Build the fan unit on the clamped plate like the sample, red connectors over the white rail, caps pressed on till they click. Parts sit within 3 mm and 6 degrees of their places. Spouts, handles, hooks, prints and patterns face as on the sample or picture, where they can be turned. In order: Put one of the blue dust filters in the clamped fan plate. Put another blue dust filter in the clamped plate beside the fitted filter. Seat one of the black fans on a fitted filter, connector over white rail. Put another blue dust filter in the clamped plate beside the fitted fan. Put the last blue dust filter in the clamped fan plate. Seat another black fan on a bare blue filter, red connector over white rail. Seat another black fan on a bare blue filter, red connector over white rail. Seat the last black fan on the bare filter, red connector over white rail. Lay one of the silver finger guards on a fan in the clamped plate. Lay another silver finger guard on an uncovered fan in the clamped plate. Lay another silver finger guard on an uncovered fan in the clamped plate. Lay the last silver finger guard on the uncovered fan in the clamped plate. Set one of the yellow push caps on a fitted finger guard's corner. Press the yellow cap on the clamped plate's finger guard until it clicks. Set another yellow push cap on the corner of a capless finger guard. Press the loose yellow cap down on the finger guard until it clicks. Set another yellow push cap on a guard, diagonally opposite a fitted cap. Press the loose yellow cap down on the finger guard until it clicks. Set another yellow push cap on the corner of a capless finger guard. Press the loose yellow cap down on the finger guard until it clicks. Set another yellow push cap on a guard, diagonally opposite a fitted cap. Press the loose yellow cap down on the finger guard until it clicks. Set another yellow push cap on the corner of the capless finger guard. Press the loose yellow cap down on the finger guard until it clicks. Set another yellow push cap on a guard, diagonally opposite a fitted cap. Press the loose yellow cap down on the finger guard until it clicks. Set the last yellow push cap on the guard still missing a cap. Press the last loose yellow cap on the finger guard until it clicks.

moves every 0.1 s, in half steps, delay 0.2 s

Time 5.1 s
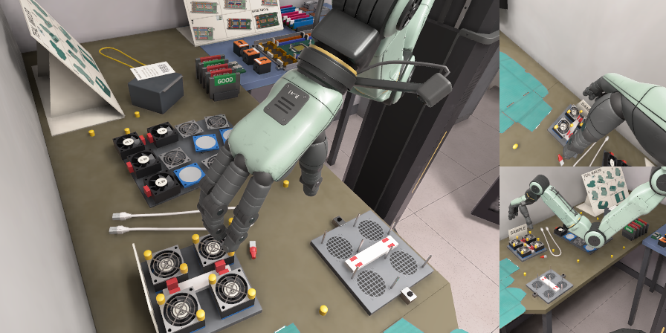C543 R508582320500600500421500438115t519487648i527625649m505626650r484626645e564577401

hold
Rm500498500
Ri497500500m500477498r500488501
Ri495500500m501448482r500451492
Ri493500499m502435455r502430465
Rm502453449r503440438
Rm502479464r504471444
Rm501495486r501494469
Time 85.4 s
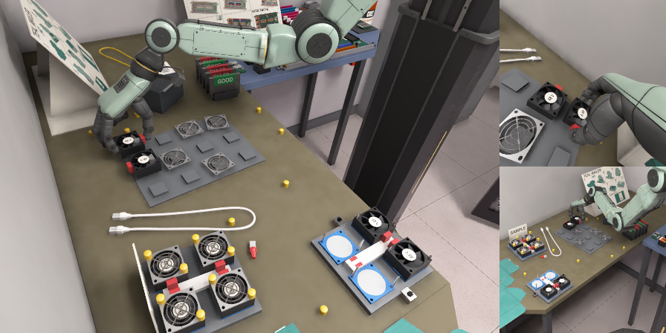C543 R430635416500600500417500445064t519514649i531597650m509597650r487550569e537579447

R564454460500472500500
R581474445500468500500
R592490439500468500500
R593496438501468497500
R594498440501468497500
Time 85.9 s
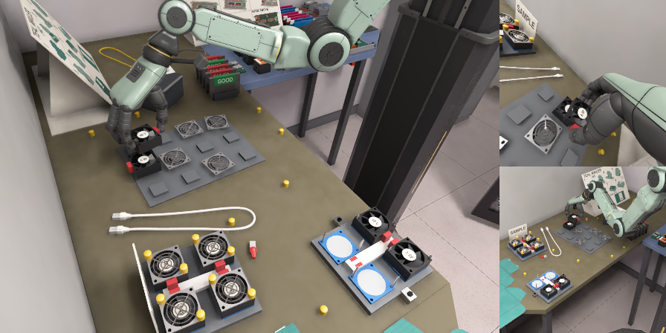C543 R445624406499600500431499428064t519514649i531597650m509597650r487551568e544583446

R594498440499470498500
R595498437499470498500
R595496437499468498500
R593496438499468498500
R593498438499470498500
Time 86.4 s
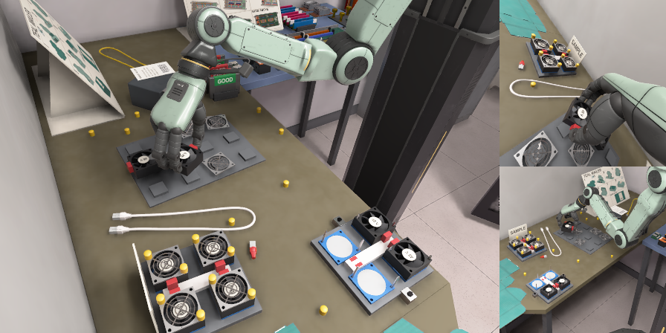C543 R468623391499600500452500413064t519514649i531597650m509597650r487551568e558590443

R594498440501470497500
R594496440501468497500
R593496438499468498500
R593496438499470498500
R594498440499470498500
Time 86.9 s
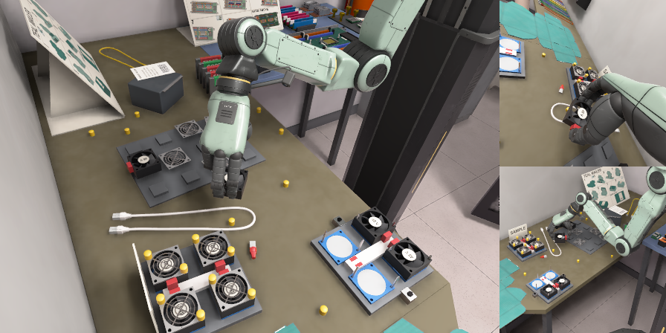C543 R494622374499600501479501402064t519514649i531597650m509597650r487551568e568593441

R594498440499468498500
R593496438499468498500
R593496438498470497500
R594498440498470497500
R594498440499470498500
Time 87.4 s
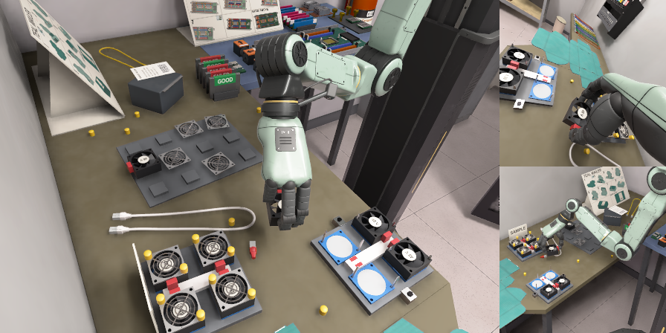C543 R522621355499600500512501401064t519514649i531597650m509597650r487551568e575594438

R593496438499470498500
R593496438499470498500
R590500440499470498500
R582508447499470498500
R563518458499476498500
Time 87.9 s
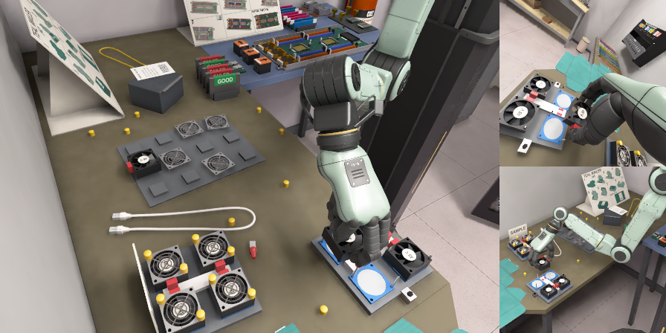C543 R548621338499600500539501408064t519514649i531597650m509597650r487551568e578593431

R536526474
R516524488
hold
hold
hold
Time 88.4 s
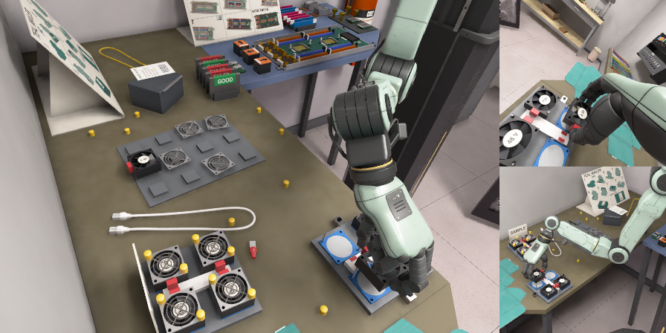C543 R560626330500600501551501414064t519514649i531597650m509597650r487551568e579592426

R501504502501500497500
R501506502502500496500
R499508503
R498512501
R500520500
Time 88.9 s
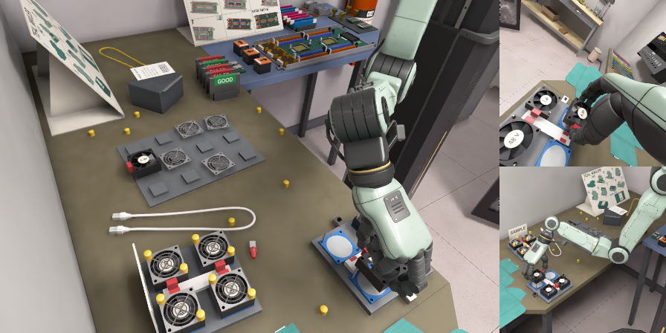C543 R560627331502600501551500414064t519514649i531597650m509597650r487551568e579592426

R500524500
R500526500
R500526500
R500524500
R500516500
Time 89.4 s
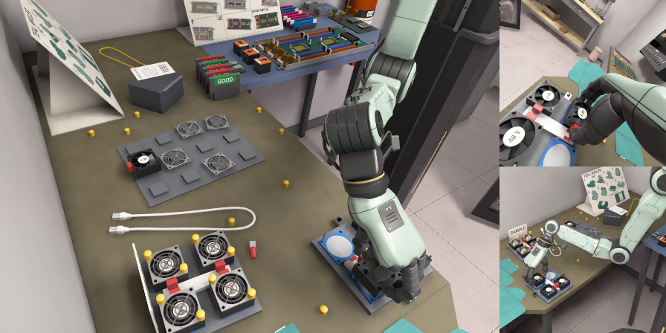C543 R560633331502600501551500414064t519514649i531597650m509597650r487551568e580592427

R500508500
Rt502513499i499494499
hold
hold
Rt500507500i500497500m500497500
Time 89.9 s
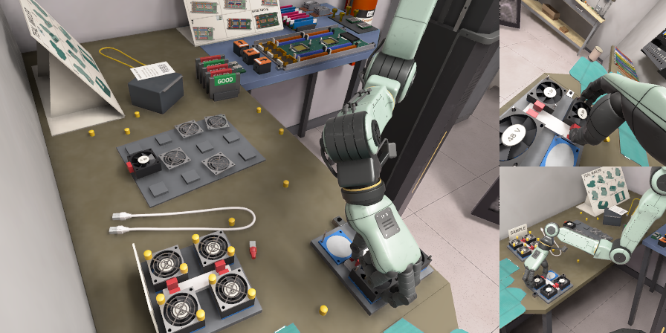C543 R560636331502600501551500414064t520514649i531597650m509597650r487551568e580592428

Rt499500500i500500501m500500501
Rt499499500m500501500
Ri500501500
Rt500499500m500501499
Rt500499500i500501500m500501500
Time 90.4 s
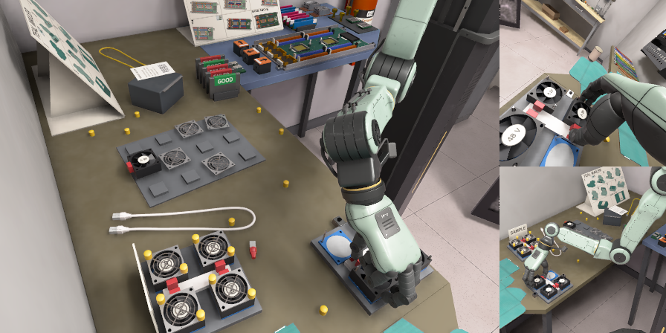C543 R560636331502600501551500414067t520512649i531598651m509598650r487551568e580592428

Rt500495500i500504500m500505500r500500501
Rt500497500m500504500r500498506
Rr500499506
Rr500499506
Rr500499506
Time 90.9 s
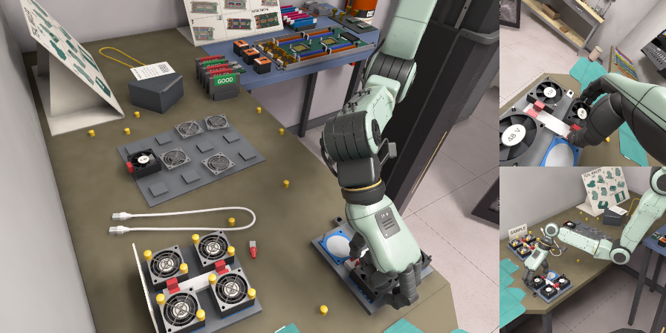C543 R560636331502600501551500414075t519509649i531602650m509603650r487550571e580592428

Rm499500500r500499505
R500488500t500501500r500499504
R500464500
R500448500
R501446502
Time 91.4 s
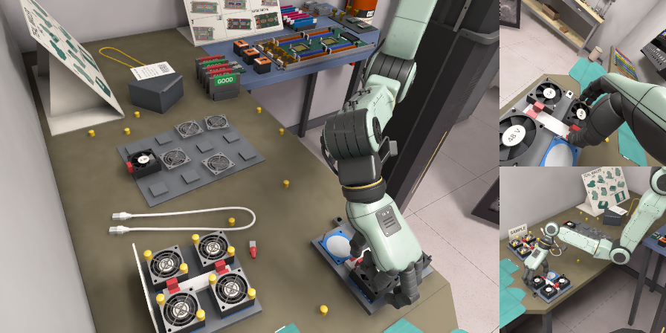C543 R560634331502600501551500414075t519509649i531602650m508603650r487549579e580592428

R501460502
R500482500
hold
R500500500
hold
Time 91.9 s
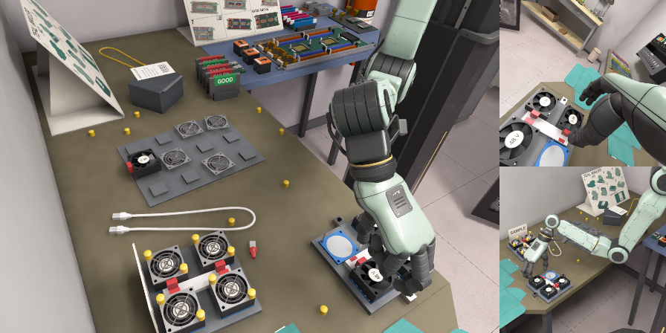C543 R560624331501600501551500414075t520509649i531602650m508603650r487549579e579592426

R498496501500504500500t500503500i500497500m500496500
R493490504500512500500t500502500i500499500m500499500
R483486510500520500500t500510500i499496500m500495500r500500498
R471486517500530500500t500502500i500499500m500498500r500500501
R459490524500536500500t500504500i500498500m500497500r500500501
R452494528501536502500t500498500m501500500
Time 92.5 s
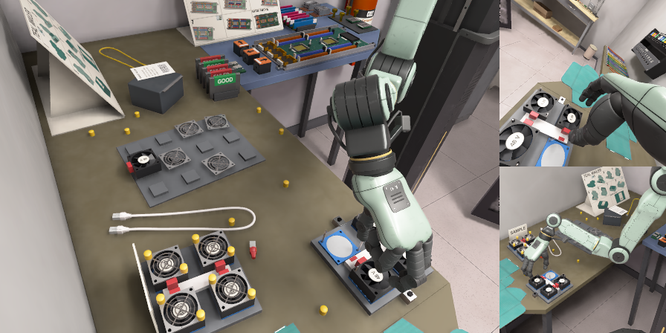C543 R559622332502600501544500410069t520512649i531601650m508601650r487549579e579592428

R451498531501536502500
R450498529500538500500
R450500529500538500500
R447500529501536502500m499500500
R447500532501536502500
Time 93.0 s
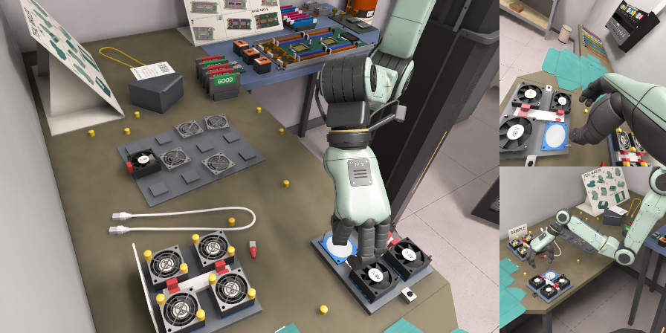C543 R546620340502600500509500400066t520514649i531599650m509599650r487549580e582594435

R448498531501536502500
R448500531501538502500
R448500531501538502500
R448500531501536502500
R448500531502536503500
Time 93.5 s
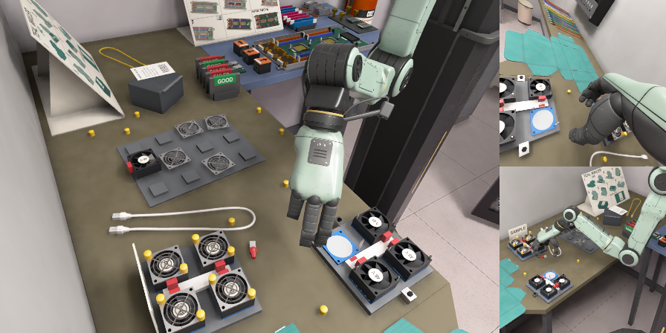C543 R532620347502600500477500403066t520514649i531599650m508599650r487549580e583595440

R448500531502538503500
R447500529501538502500
R447500529501536502500
R448500531501536502500
R450500529501536502500
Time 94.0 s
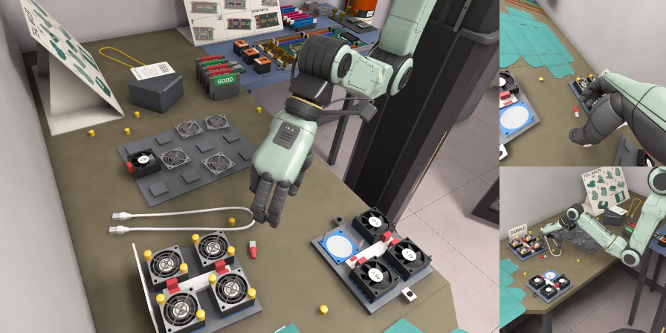C543 R516620357501600500441501419066t520514649i531599650m508599650r487549580e583596442

R448500531501538502500
R448500531501538502500
R449500528501536502500
R449500528501536502500
R452502528501538502500
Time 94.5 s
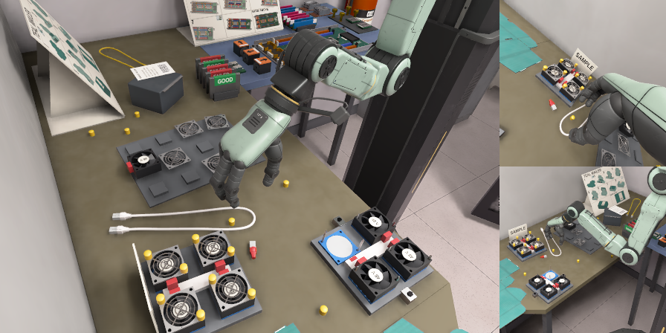C543 R503620364501600500418500443066t520514649i531599650m508599650r487549580e581595441

R452502528500538500500
R452500528500536500500
R450502529501536502500
R449502528501536502500
R451504527503538501500
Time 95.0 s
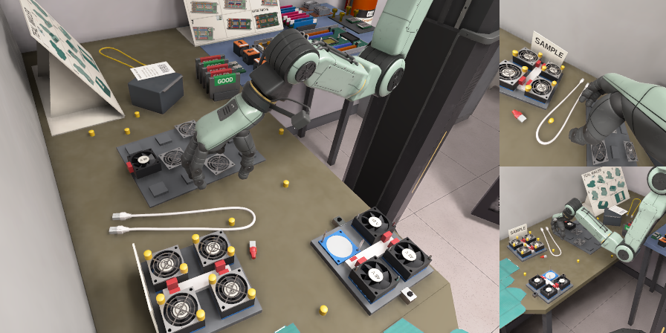C543 R488621373501600499402501479066t520514649i531599650m508599650r487549580e576594438

R452504528503538501500
R450502529500536500500
R450502529500536500500
R450502529501538502500
R451504527501538502500
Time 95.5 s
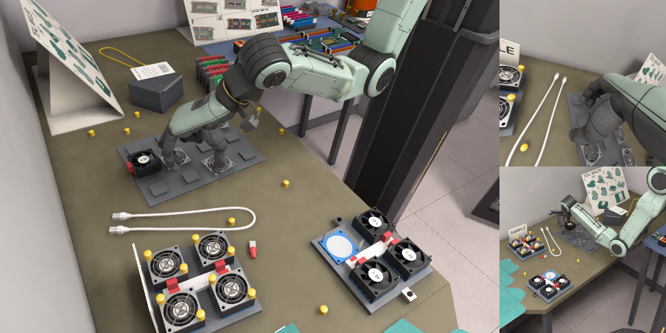C543 R474621382501600500401501515066t520514649i531599650m508599650r487549580e568591433

R451504527500536500500
R450502529500536500500
R452502528503536501500
R452502528503536501500
R452504528501538502500
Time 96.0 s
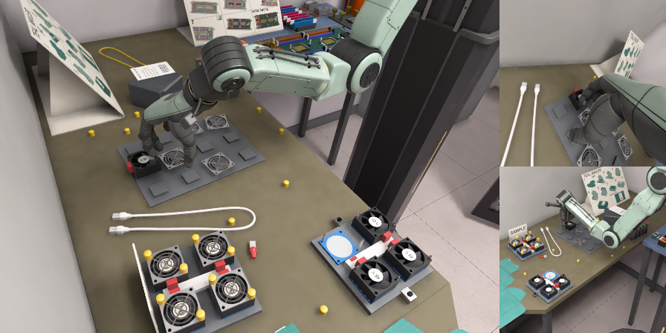C543 R460622390501600499413501549066t520514649i531599650m508599650r487549580e556586427

R452506526500538500500
R459510524500536500500
R464512521500532500500
R471520517501524502500
R479530512501512502500
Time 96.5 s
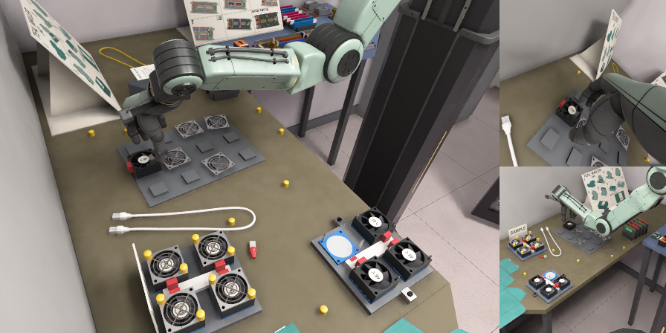C543 R448624397501600500433501574066t520514649i531599650m508599650r487549580e542576422

R488528507
R495512503
hold
hold
hold
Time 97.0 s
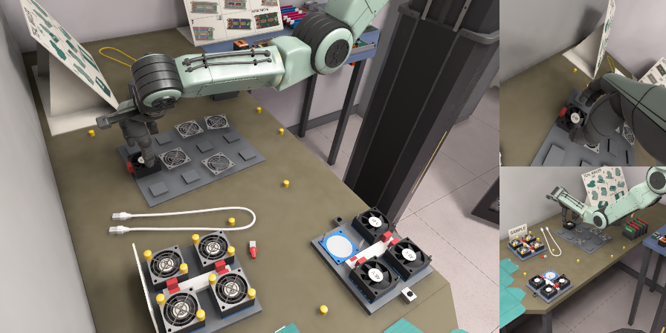C543 R441630400500600500445500583066t520514649i531599650m508599650r487549580e536572420

R499514498
R498528497
R501532497
R502528499
R500518500
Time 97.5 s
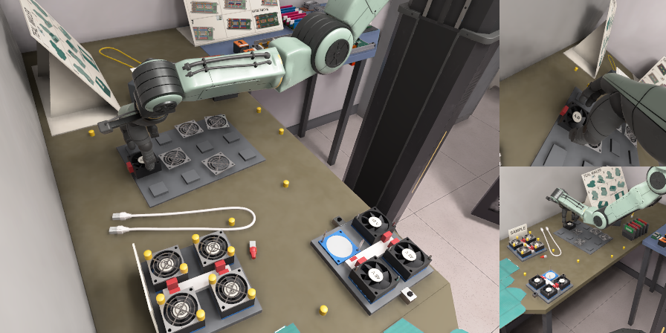C543 R441633400500600500445500583066t520514649i531599650m508599650r487549580e536571420

hold
hold
hold
Rt500501500i500499500m500498500
Rt500505500i500495500m500495500
hold
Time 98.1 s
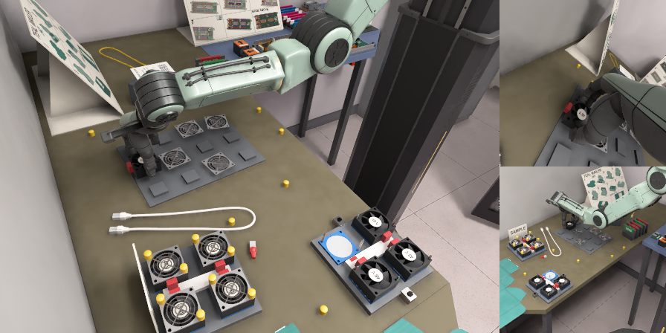C543 R441637400500600500445500583066t520514649i531599650m508599650r487549580e536571420

Ri500495500m500495500
Rt500499500i500499500m500499500
Rt500509499i500496499m500496499r500500498
Rt501519497i499491499m500492498r500500496
Rt502527495i499488498m500488497
Rt502523496m500489497r500500496
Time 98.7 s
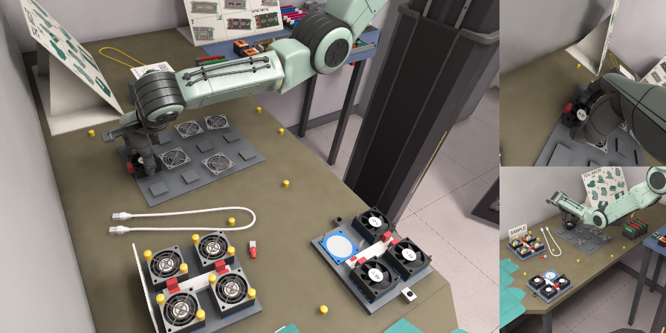C543 R441637400500600500445500583056t520518649i531593650m508594650r487549579e536571420

Ri499488498m500488497r500500497
Rt501519497i499489499m500489498r500500497
Rt501517497i499490499m500491498r500501497
Rt501516498i499491499r500501497
Rt501514498i499492499m500492498r500501497
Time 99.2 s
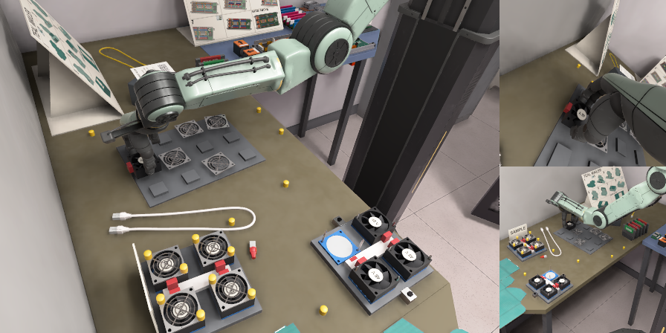C543 R441637400500600500445500583054t520520649i531593650m508593650r487549573e536571420

R500496500t501513498i500493499m500493498r500501497
R500478500t501512499m500494499r500501497
R504460500500498500500i500494499
R518450492500488500500r500501498
R535450484500476500500
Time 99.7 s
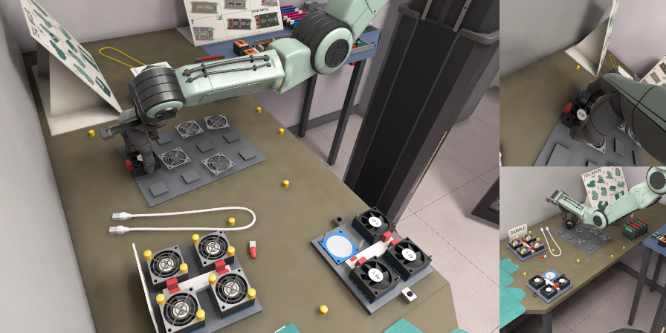C543 R441634400500600500444500583055t520519649i531592650m508593650r487551568e536571420

R558462473500470500500
R578480463500466500500
R591490458502462499500
R595496456501462497500
R596498455499464498500
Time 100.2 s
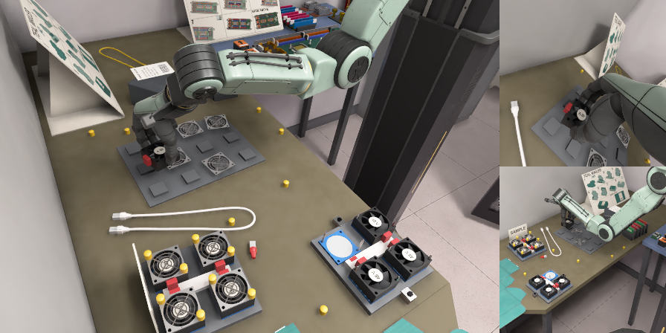C543 R454624394499600500428500569055t520519649i531593650m508593650r487551567e550581424

R596498455499464498500
R596496455499462498500
R595496453499462498500
R595498453500462500500
R594498454500462500500
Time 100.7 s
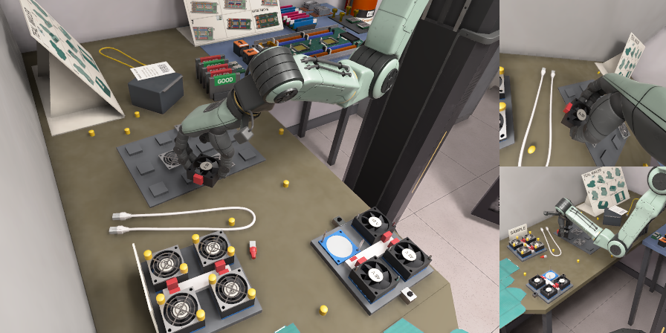C543 R480623382500600500408500539055t520519649i531593650m508593650r487551567e570591431

R595498456499462498500
R596498455501464497500
R595498453501464497500
R595496453499462498500
R596496455498462497500
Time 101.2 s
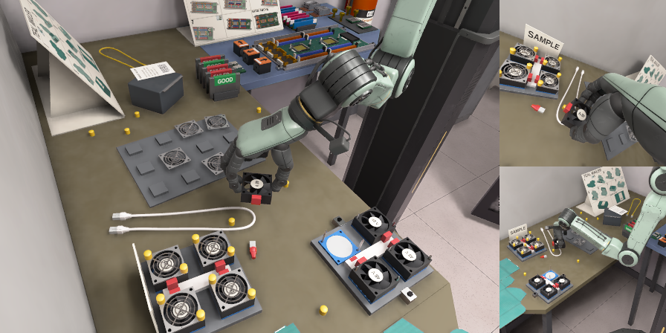C543 R509622368499600501400499501055t520519649i531593650m508593650r487551567e583595438

R596498455498462497500
R595498453499462498500
R595498453499462498500
R584502457499466498500
R570510465499470498500
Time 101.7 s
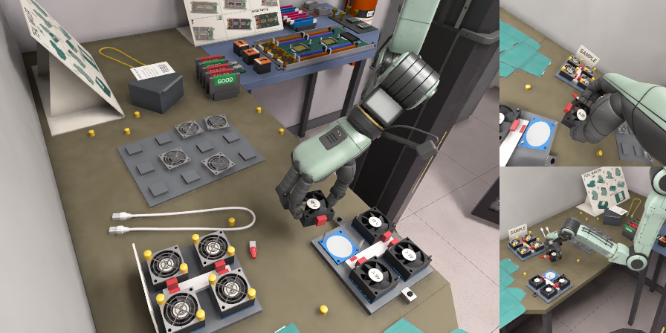C543 R536620355499600500406499465055t520519649i531593650m508593650r487551567e590596444

R547522477501480497500
R525530487
R510522494
hold
hold
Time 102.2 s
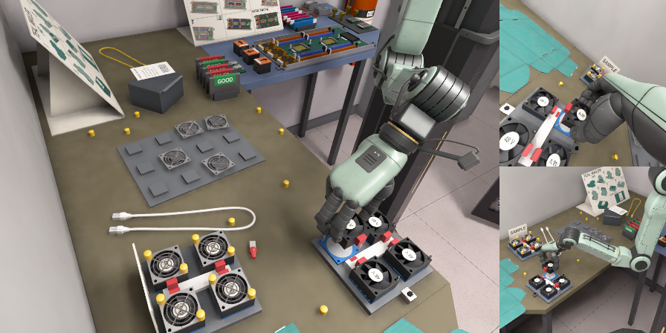C543 R549625349500600501414500449055t520519649i531593650m508593650r487551567e593597446

hold
R500502500
R497506499501500497500
R497510499
R500514500500500500500
R500520500
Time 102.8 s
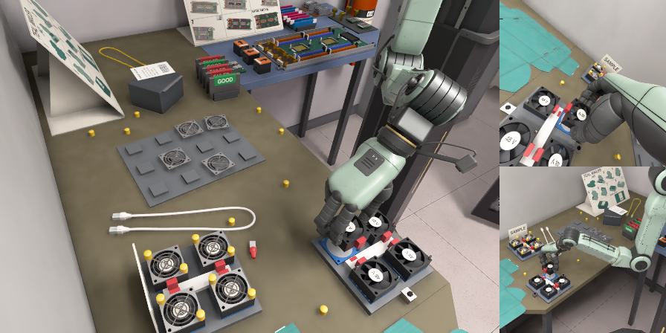C543 R549626349501600501414501449055t520519649i531593650m508593650r487551567e593597447

R500522500
R500526500
R501530502
R500524500
R500516500
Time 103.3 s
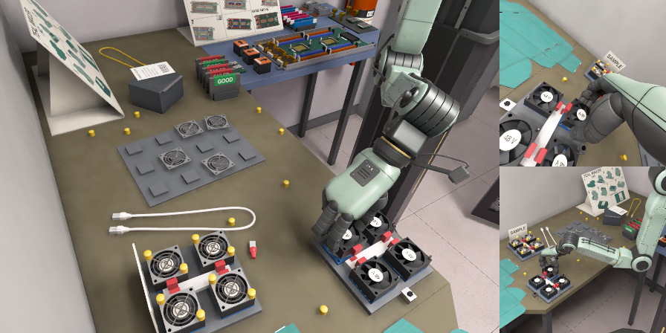C543 R549632348501600501414501449055t520519649i531593650m508593650r487551567e593597448

R500508500
hold
Rt502512499
hold
Rt501509499i499496500m500495499
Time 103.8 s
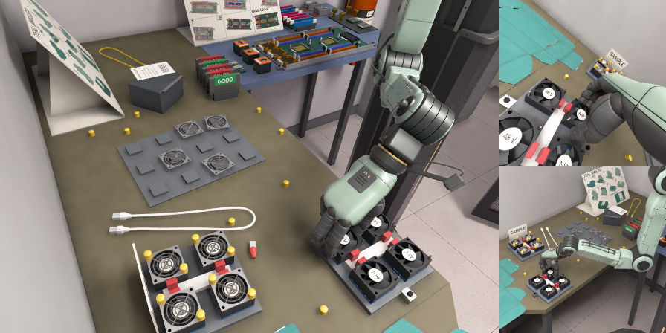C543 R549636348501600501414501449055t520519649i531593650m508593650r487551567e593597449

Rt500503500i500499500m500499500
Rt499500500i500501500m500501500
Rt499499500
Ri500501500m500501500
Rt500499500i500501500m500501500
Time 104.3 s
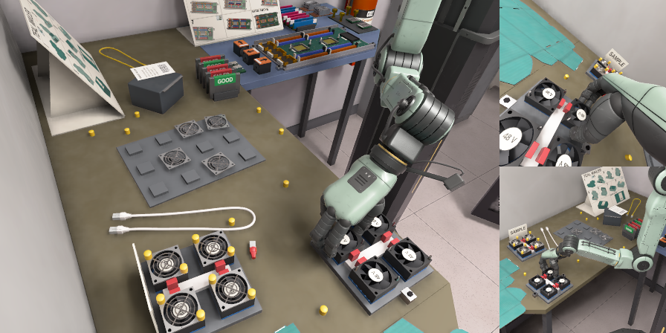C543 R549636348501600501414501449058t520517649i531594650m508594650r487551567e593597449

Rt500497500i500503500m500503500
Rt500495500i500504500m500504500r500499504
Rt500497500r500498506
Rr500499506
Rr500499507
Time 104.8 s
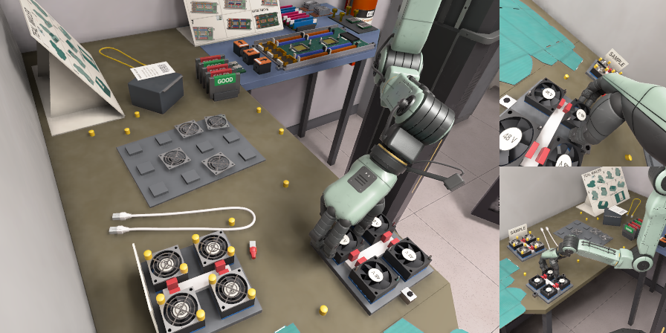C543 R549636348501600501414501449065t520513649i531597650m508598650r487551569e593597449

Rr500499506
R500496500r500499505
R500476500r500499503
R500454500
R500446500r500500501
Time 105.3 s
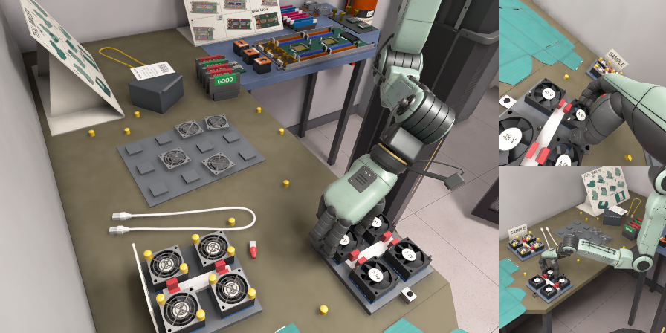C543 R549635349501600501414501449067t520513649i531598650m508598650r487549578e593597449

R500450500
R500468500
hold
hold
hold
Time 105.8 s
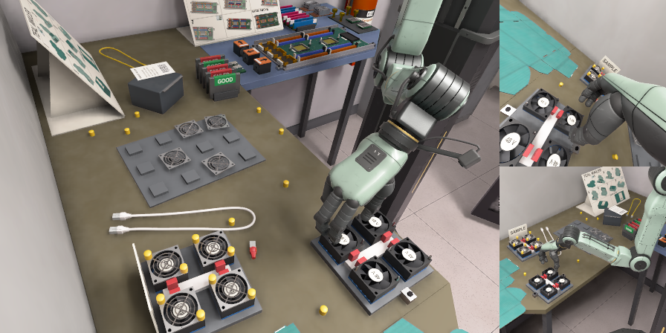C543 R549624349501600500414501449067t520513649i531598650m508598650r487548580e592597446

hold
Rt499498500i498504501m499495498
Rt499490501i495513502m498478487
Rt500481500i492519500m498462466
Rt500478498i491517498m500462450
Rt500484498i495514497m500479458
Rt500491498i495509497m501492475
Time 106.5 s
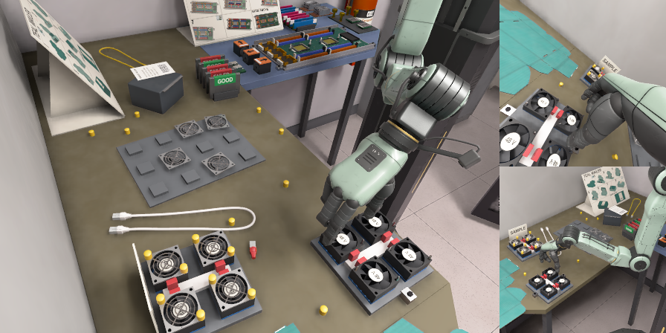C543 R549624349501600501414501449073t519499650i525614651m508567626r487548580e592597446

Rm501499490
Rm500499495
hold
hold
hold
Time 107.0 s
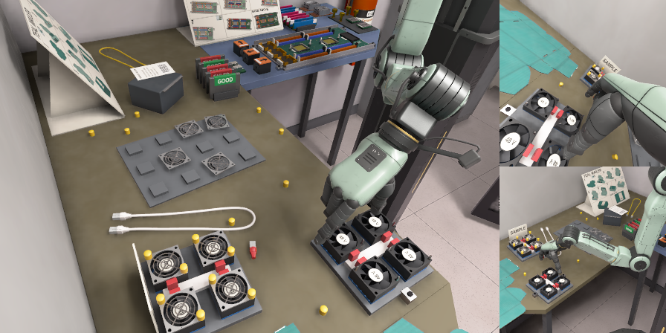C543 R549624349501600501414501449084t519486647i520625648m507553590r487548580e592597446

hold
R488490512500498500500t500507502i500491502
R472482523500496500500t500511502i500487502
R449488544500496500500t500513501i500486501
R430498562500494500500t500512500i500488500
R421506570500494500500t500509499i500490500
R421508570498494501500t500509499i500490500
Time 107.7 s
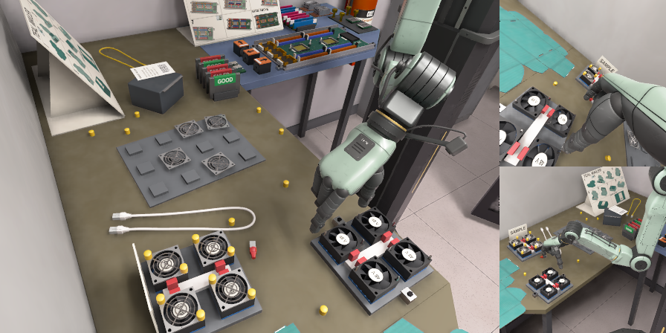C543 R543621354501600501415501447067t520497649i520613650m507553589r487548580e592597448

R421508570499496503500t500509500i500489500
R421510570501496502500t500510500i500489500
R421510570501494502500t500511500i500495500
R420510568501494502500t500510500i500495500
R420508568501496502500t500501500
